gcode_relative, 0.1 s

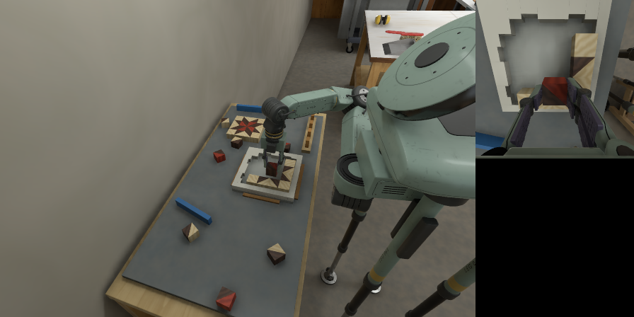R 488 -143 961, 0 0 -100, -99 15 0, 41. Base. Camera 457 563 1647, 17 -72 -68, -98 -17 -7

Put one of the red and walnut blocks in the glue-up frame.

G91 G1 X0.0 Y0.0 Z-5.5 A0.0 B0.0 C0.0 S33.0
